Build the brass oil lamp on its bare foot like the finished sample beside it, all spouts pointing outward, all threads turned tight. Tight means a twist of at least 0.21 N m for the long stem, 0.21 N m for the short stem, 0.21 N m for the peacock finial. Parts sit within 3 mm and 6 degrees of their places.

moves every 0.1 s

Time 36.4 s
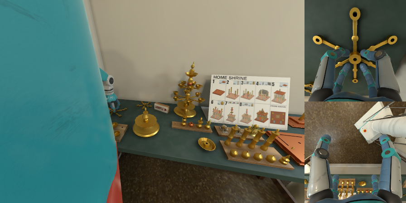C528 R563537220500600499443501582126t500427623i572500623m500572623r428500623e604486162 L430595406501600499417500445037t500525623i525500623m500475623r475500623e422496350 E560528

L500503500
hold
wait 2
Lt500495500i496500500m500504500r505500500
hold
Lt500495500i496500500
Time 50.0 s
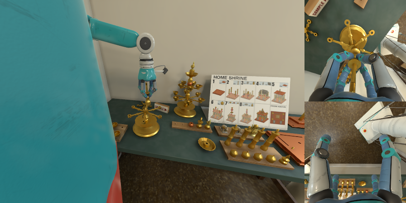C528 R563537220500600499443501582126t500427623i572500623m500572623r428500623e605486162 L494546364501600499589499455012t500511622i514500623m500486623r487500623e425474356 E560528

L488506505500498501500t500484490m500527481r525500482
Lt500483489i472500480m500528480r526500481
L499499501i471500479m500529479r527500480
Lt500482488i470500478m500530478r528500479
hold
L499499499
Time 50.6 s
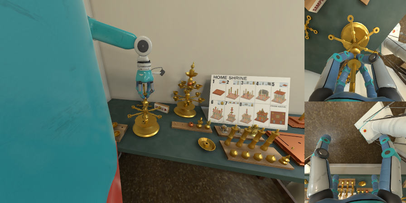C528 R563537220500600499443501582126t500427623i572500623m500572623r428500623e604486162 L492548365500600499590499456011t500511622i514500623m500486623r487500623e424472355 E560528

L500501499501500501500
L500503499502500503500
L501506499502500503500
L500509499502500503500i470499478m501530477r529499479
L500508499
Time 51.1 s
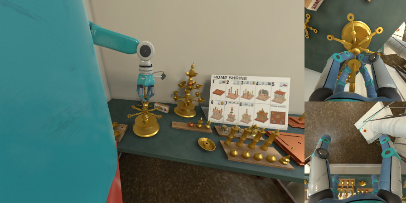C528 R563537220500600499443501582126t500427623i572500623m500572623r428500623e604486162 L493552364495600502590505456011t500511622i514500623m500486623r487500623e425477356 E560528

L499506499
L499504499
L499502500
L500500500t500483489i470499477r529499478
Lt500481487i470500478m500529478
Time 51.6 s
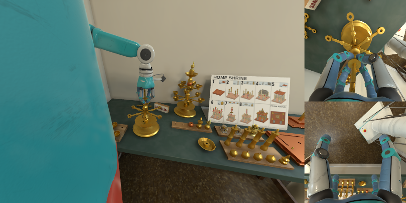C528 R563537220500600499443501582126t500427623i572500623m500572623r428500623e604486162 L493554364495600502590505456011t500511622i514500623m500486623r488500623e426479356 E560528

hold
hold
L499499500500506500500i469500477m500530477r530500477
L499499499500514500500
L499499499500523500500
L499499499500533499500
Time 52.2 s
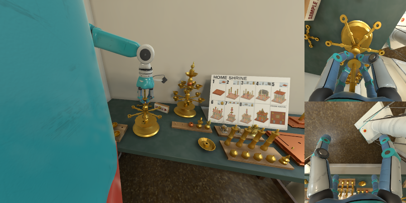C528 R563537220500600499443501582126t500427623i572500623m500572623r428500623e604486162 L492554364496600504575506434011t500511622i514500623m500486623r488500623e426478356 E560528

L498499499500544499500
L498499499500552500500
L498499500500555500500
L498499500499555500500
L499499500500556500500
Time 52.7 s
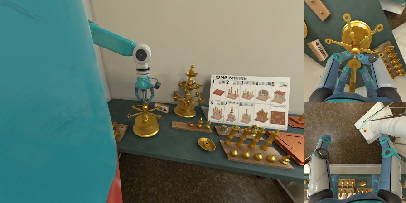C528 R563537220500600499443501582126t500427623i572500623m500572623r428500623e604486162 L492554364502600505486505401011t500511622i514500623m500486623r488500623e424473355 E560528

L499499500500556500500
L499499500500555500500
L499499500500555500500
L499499500500556501500
L499499500500556501500
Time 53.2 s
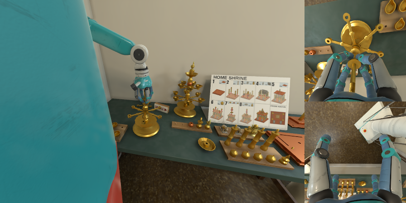C528 R563537220500600499443501582126t500427623i572500623m500572623r428500623e604486162 L492554365506600502407506464011t500511622i514500623m500486623r488500623e424469355 E560528

L500499500500556500500
L500499500500556500500
L500499500500556500500
L500499500500556501500
L500499500500556501500
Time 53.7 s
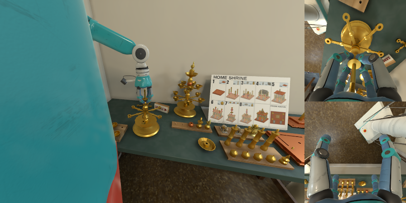C528 R563537220500600499443501582126t500427623i572500623m500572623r428500623e604486162 L492554365505600495423507563011t500511622i514500623m500486623r488500623e424469355 E560528

L500499500500556500500
L500499499501556500500
L500499499501556500500
L500499499500556500500
L500499499500556500500
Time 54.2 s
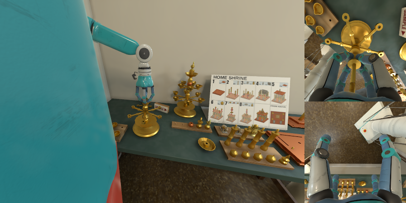C528 R563537220500600499443501582126t500427623i572500623m500572623r428500623e604486162 L493554365500600493506507600011t500511622i514500623m500486623r488500623e427472356 E560528

L500499499501556500500
L499499499501555499500
L499499499500556500500
L499499499500554500500
L499499499500544500500
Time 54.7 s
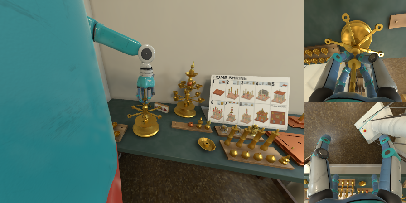C528 R563537220500600499443501582126t500427623i572500623m500572623r428500623e604486162 L493554365495600497593506537011t500511622i514500623m500486623r488500623e429473357 E560528

L499499499500531499500
L499499500500517499500
hold
hold
L499499500500499500500t500485490i475500484m500524484r524500484
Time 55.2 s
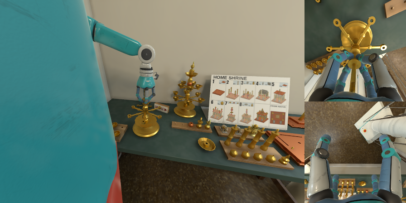C528 R563537220500600499443501582126t500427623i572500623m500572623r428500623e604486162 L493554365494600498598506516011t500511622i514500623m500486623r488500623e429473357 E560528

L499499500501496500500t500495498i491500496m500509496r509500496
L499499500501489499500t500501500i501500500m500499500r499500500
L499499500501479498500t500502500i502500500m500498500r498500500
L499499500502464498500t500503500i504500500m500496500r496500500
L498500500502451498500t500504500i505500500m500496500r496500500
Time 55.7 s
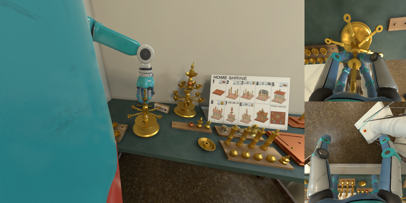C528 R563537220500600499443501582126t500427623i572500623m500572623r428500623e604486162 L493554365497600499583503556017t500514622i516500623m500483623r485500623e428472357 E560528

L498500500501445497500t500506500i505500500m500495500r493500500
L499499499501444497500t500507500m500497500r495500500
L499499499501444498500t500504500
L500498500501444500500t500502501m500499500
L500498500500444500500
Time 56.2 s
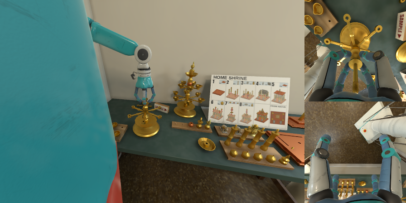C528 R563537220500600499443501582126t500427623i572500623m500572623r428500623e604486162 L492554365500600499491501600028t500521623i521500623m500480623r479500623e426472356 E560528

L500499500500444500500
L499499500500444500500e500500500
L499499500500444500500
L500499500500444500500
L500499499500444500500
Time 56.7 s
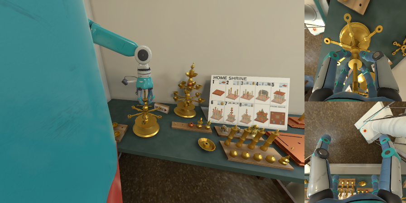C528 R563538220500600499443501582126t500427623i572500623m500572623r428500623e604486162 L492555365500600499409501541028t500521623i521500623m500479623r479500623e426473356 E560528

L499499500500444500500
L499499500500444500500
L500498500500444500500
L500499499500444500500
L499499499500444500500
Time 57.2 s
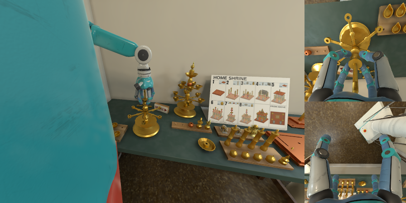C528 R563538220500600499443501582126t500427623i572500623m500572623r428500623e604486162 L492555365500600499420500440028t500521623i521500623m500479623r479500623e425475356 E560528

L499499499500444500500
L499499499500444500500
L500499500500444500500e499500500
L500499500500444500500
L500498500500444500500
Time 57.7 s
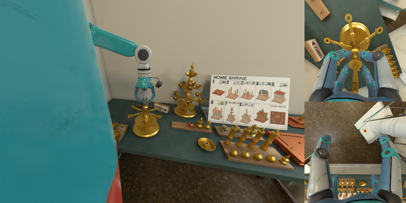C528 R563538220500600499443501582126t500427623i572500623m500572623r428500623e604486162 L492555365500600499513499401028t500521623i521500623m500479623r479500623e425476355 E560528

L499498500500444500500
L499499500500444500500
L500499500500444500500
L500499499500446500500
L499499499501456500500
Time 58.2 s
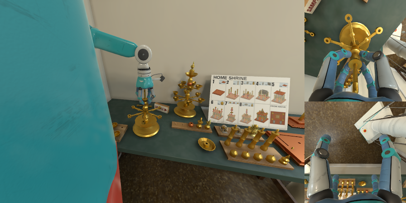C528 R563538220500600499443501582126t500427623i572500623m500572623r428500623e604486162 L492555365500600499592499460028t500521623i521500623m500479623r479500623e424478355 E560528

L499499500501469500500
L500498500500483500500
hold
hold
hold
L499499499500501500500t500494500i495500500m500505500r504500500
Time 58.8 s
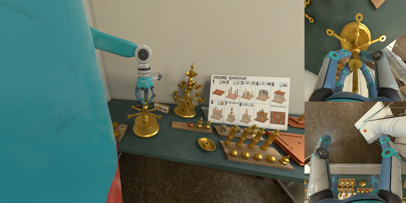C528 R563538220500600499443501582126t500427623i572500623m500572623r428500623e604486162 L492555365500600499598500481028t500521623i521500623m500479623r479500623e424479355 E560528

L499499499500502500500
L499499500500504500500t500494500i495500500m500505500r505500500
L500499500500505500500t500494500i495500500m500505500r505500500
L500499500500507500500t500499500i495500500m500505500r505500500
L499499500500511500500i495500500m500503500r505500500
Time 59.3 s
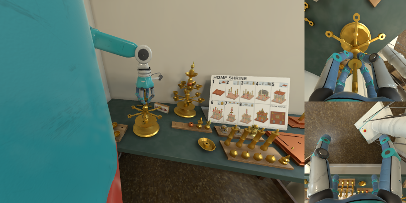C528 R563538220500600499443501582126t500427623i572500623m500572623r428500623e604486162 L492555365500600499596500472016t500514624i515500624m500485624r485500623e424479355 E560528

L499499500500520500500t500497499i498500499m500503499r502500500
L499500499500530500500t500491496i491500495m500509495r508500496
L499500499500542500500r508500495
L499500500500553500500
L499499500500557500500
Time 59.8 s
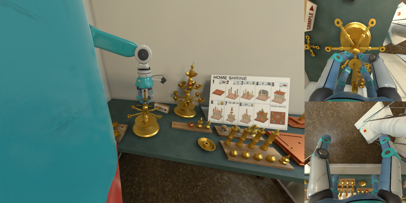C528 R563538220500600499443501582126t500427623i572500623m500572623r428500623e604486162 L492555365500600499559500419013t500513623i513500623m500486623r487500623e424477355 E560528

L499499500500558500500
L499499500500558500500m500509496
L499499500500558500500
L499499500500558500500t500492496i490500495m500510495r509500496
L500499500500558500500t500491495i489500494m500511494r510500495
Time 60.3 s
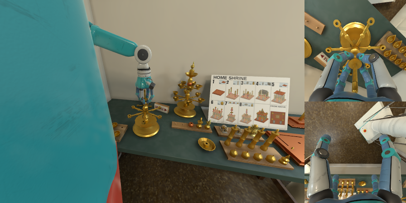C528 R563538220500600499443501582126t500427623i572500623m500572623r428500623e604486162 L492555365500600500455500411013t500513623i513500623m500486623r487500622e425475355 E560528

L500499500500558500500t500490495i487501493m500513493r511500494
L500499500500558500500t500489495i486501493m500514493r513501494
L500499500500558500500t500489494i485501492m500515492r514501492
L500499500500558500500t500488494i484501491m500516491r515501492
L500499500500558500500t500487493i483501490m500518490r516501490
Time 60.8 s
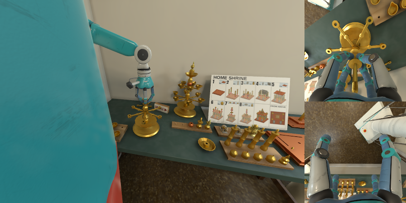C528 R563538220500600499443501582126t500427623i572500623m500572623r428500623e604486162 L492555365500600499400500499013t500513623i513500623m500487623r487500623e425473356 E560528

L500499500500558500500t500486492i481501489m500519489r518501489
L500499500500558500500t500485492i480501488m500520488r519501489
L500499500500559500500t500485491i479501487m500521487r520501488
L500499500500558500500t500484491i478501486m500522486r521501487
L500499499500558500500t500483490i477501485m500523485r522501486
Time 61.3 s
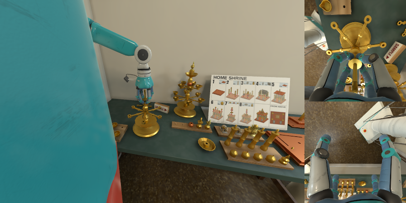C528 R563538220500600499443501582126t500427623i572500623m500572623r428500623e604486162 L492555365500600499454501589012t500512623i513500623m500487623r487500622e426472356 E560528

L500499499501558500500i476501484m500524484r523501485
L499499499501558500500t500482489i475501483m500525483r524501484
L499499500500558500500t500481488i474501481m500526482r525501482
L499499500500558500500t500480488i473501481m500527481r526501482
L499499499500558500500t500480487i472501479m500528480r527501480
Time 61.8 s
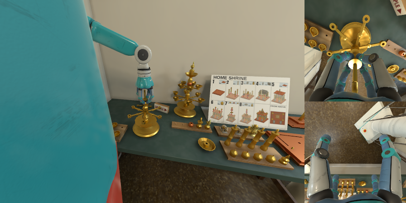C528 R563538220500600499443501582126t500427623i572500623m500572623r428500623e604486162 L492555365500600499558501582012t500512623i513500623m500487623r487500622e426471356 E560528

L499499499500556500500t500479486i471501478m500529478r528501479
L499499500500546500500t500478486i470501477m500530478r529501478
L499499500501532499500i469501477m500531477
L499499500501517499500
hold
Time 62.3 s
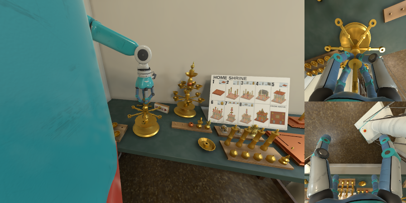C528 R563538220500600499443501582126t500427623i572500623m500572623r428500623e604486162 L492555365500600499597500522012t500512623i513500623m500487623r487500622e427470357 E560528

hold
L499499500500499500500t500483490i476500484m500525484r524500484
L499499500500497500500t500494497i491500496m500509496r509500496
L499499500500489499500t500501500i501500500m500499500r499500500
L499499500500478499500t500502500i502500500m500498500r498500500
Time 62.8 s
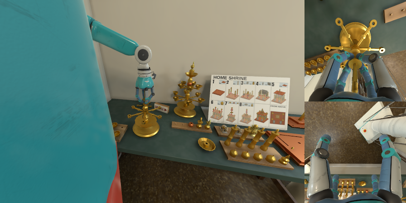C528 R563538220500600499443501582126t500427623i572500623m500572623r428500623e604486162 L492555365500600499596500529013t500513623i513500623m500486623r487500623e427470357 E560528

L499500500500463500500t500503500i504500500m500496500r496500500
L500500500500451500500t500504500i504500500m500496500r496500500
L500499499500446500500t500506500i506500500m500494500r493500500
L499499499500444500500m500496500r495500500
L499499500500444500500i503500500r498500500
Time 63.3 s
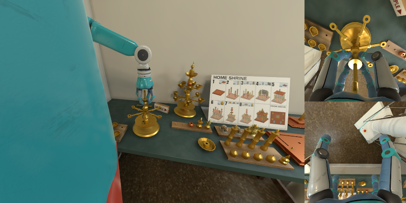C528 R563538220500600499443501582126t500427623i572500623m500572623r428500623e604486162 L492555365500600499538501593026t500520623i519500623m500480623r480500623e426471356 E560528

L500499500500444500500
L500499500500444500500
L500499499500444500500
L500498499500444500500
L500498500500444500500
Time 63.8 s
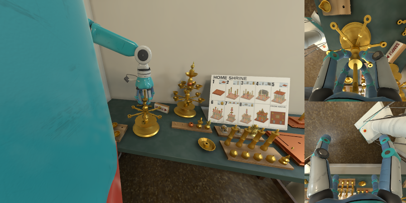C528 R563538220500600499443501582126t500427623i572500623m500572623r428500623e604486162 L492555365500600499438501578028t500521623i521500623m500479623r480500623e426473356 E560528

L499499500500444500500
L499499500500444500500e499498500
L500499500500444500500
L500499500500444500500
L499499499500444500500
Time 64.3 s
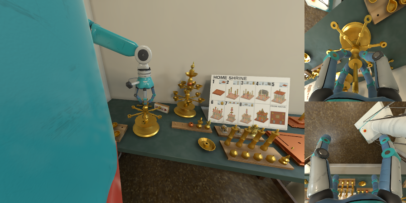C528 R563538220500600499443501582126t500427623i572500623m500572623r428500623e604486162 L492555365500600499401500484028t500521623i521500623m500479623r480500623e426474356 E560528

L499498499500444500500
L499498500500444500500
L499499500500444500500
L500499500500444500500
L500499499500444500500
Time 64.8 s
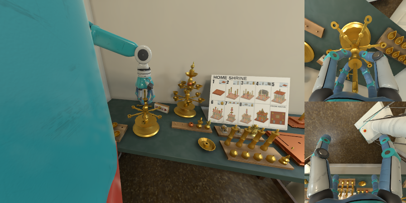C528 R563538220500600499443501582126t500427623i572500623m500572623r428500623e604486162 L492555365500600499466499406028t500521623i521500623m500479623r480500623e425475355 E560528

L500499499500444500500
L499499500500444500500
L499499500500444500500
L500499500500444500500
L500499499500444500500
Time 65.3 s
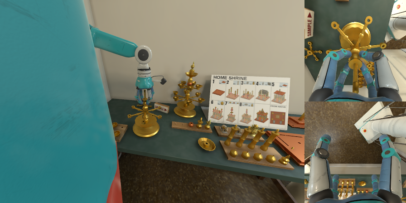C528 R563538220500600499443501582126t500427623i572500623m500572623r428500623e604486162 L492555365500600499566499425028t500521623i521500623m500479623r480500623e424478355 E560528

L499499499500446500500
L499499500501457500500
L500498500501469500500
L500498499500483500500
hold
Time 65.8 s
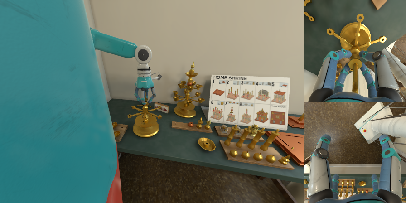C528 R563538220500600499443501582126t500427623i572500623m500572623r428500623e604486162 L492555365500600499599500485028t500521623i521500623m500479623r480500623e423480354 E560528

hold
L499499500500501500500t500495500i496500500m500504500r503500500
L499499500500502500500i495500500m500505500r504500500
L499499500500503500500t500494500m500505500
L500499500500505500500t500494500i495500500m500505500r504500500
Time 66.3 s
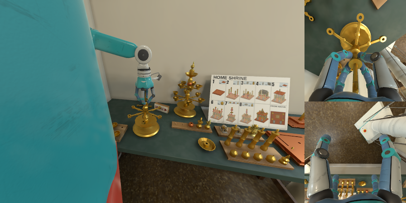C528 R563538220500600499443501582126t500427623i572500623m500572623r428500623e604486162 L492555365500600499599500483021t500517623i518500623m500482623r482500623e423480354 E560528

L500499500500508500500t500496500i495500500m500505500r504500500
L499499499500512500500t500500499i495500500m500505500r504500500
L499499499500520500500t500497499i499500499m500502499r501500500
L499500499500529500500t500491496i491500495m500510495r508500496
L500500500500540499500m500509495r507500496
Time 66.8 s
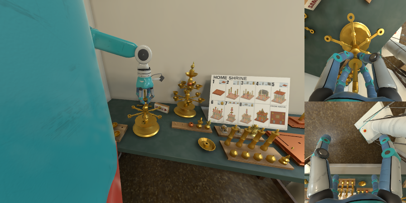C528 R563538220500600499443501582126t500427623i572500623m500572623r428500623e604486162 L492555365500600499588500452015t500514624i514500623m500486624r486500623e424479355 E560528

L499500500500549500500
L499499500500553500500
L499500500500554500500i493500497
L499500500500554500500
L499499500500554500500i492500497m500509496r507500497
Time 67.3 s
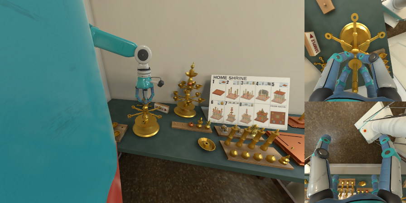C528 R563538220500600499443501582126t500427623i572500623m500572623r428500623e604486162 L492555365500600499509499400013t500513623i513500623m500486623r486500622e424477355 E560528

L499500500500554500500
L499500500500554500500
L499500500500554500500t500492496i491500495m500510495
L499500500500554500500
L500500500500554500500
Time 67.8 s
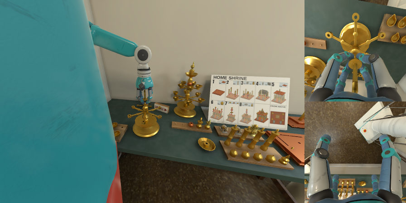C528 R563538220500600499443501582126t500427623i572500623m500572623r428500623e604486162 L492555365501600499420500440013t500513623i513500623m500486623r486500622e425475356 E560528

L500500500500555500500r508501496
L500500500500555500500t500491495i490501495m500511494r509501495
L500500500500554500500t500490495i489501494m500512494r510501495
L500499500500554500500i487501494m500514493r511501494
L500499500500554500500t500489494i486501492m500515492r513501493
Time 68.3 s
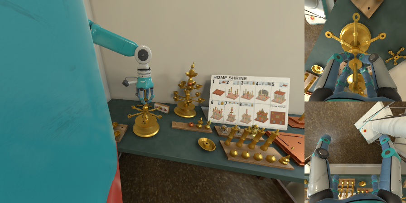C528 R563538220500600499443501582126t500427623i572500623m500572623r428500623e604486162 L492555365500600499407500538013t500513623i513500623m500486623r486500622e426473356 E560528

L500500500500554499500t500488494i485501492m500516491r514501493
L500500500500554499500t500487493i484501491m500517490r515501492
L500499500500554500500t500486493i482501490m500519489r516501491
L500500500500554500500t500486492i481501489m500520488r518501490
L500500500501554500500t500485492i480501488m500521488r519501489
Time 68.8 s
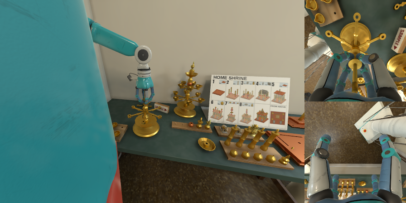C528 R563538220500600499443501582126t500427623i572500623m500572623r428500623e604486162 L492555365500600499484501599012t500512623i513500623m500487623r486500622e426472356 E560528

L500500500501554499500t500484491i479501487m500522486r520501488
L500500500500554500500t500483490i478501486m500523485r521501487
L500500500500554500500i477501485m500524484r522501486
L499500499500554500500t500482489i476501484m500525483r523501485
L499500499500553499500t500481488i475501482m500526482r524501483
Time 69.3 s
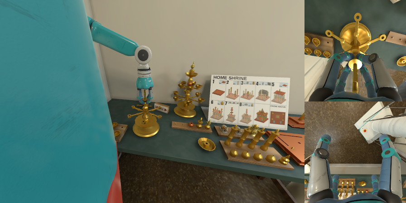C528 R563538220500600499443501582126t500427623i572500623m500572623r428500623e604486162 L492555365500600499569501573012t500512623i513500623m500487623r486500622e427471356 E560528

L499500499500543499500i474501482m500527481r525501483
L499500499500531500500t500480487i473501480m500528480r526501481
L499500499500517500500t500479486i472501479m500529478r527501480
Li471501478m500530478r528501479
Lt500478485i470501477m500531476r529501478
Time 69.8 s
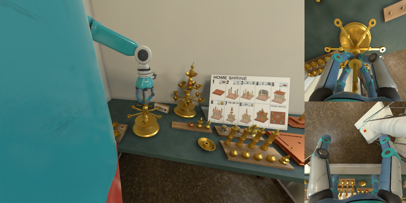C528 R563538220500600499443501582126t500427623i572500623m500572623r428500623e604486162 L492555365500600499598500522012t500512623i513500623m500487623r486500622e427471357 E560528

L499500500500500500500
hold
hold
L499499500500498499500t500483490i476500484m500525484r523500485
L499499500500496499500t500494497i491500496m500509496r509500496
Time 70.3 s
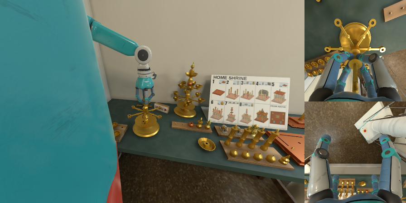C528 R563538220500600499443501582126t500427623i572500623m500572623r428500623e604486162 L492555365500600499597500523012t500512623i513500623m500487623r486500622e427471356 E560528

L499499500500489500500t500501500i501500500m500499500r499500500
L499499500500478500500t500502500i502500500m500498500r498500500
L499500500500463500500t500503500i504500500m500496500r496500500
L499500500500451500500t500504500i504500500m500496500r495500500
L499499500500446500500t500506500i506500500m500494500r493500500
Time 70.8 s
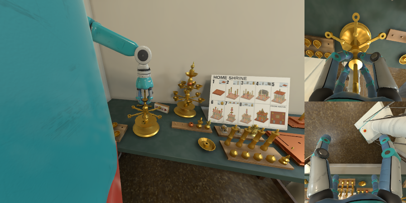C528 R563538220500600499443501582126t500427623i572500623m500572623r428500623e604486162 L492555365500600499565501576021t500517623i517500623m500482623r482500622e426471356 E560528

L500499500500444500500t500506499m500496500r496500500
L500499499500444500500t500503500r498500501
L500499499500444500500
L500498500500444500500
L500499500500444500500
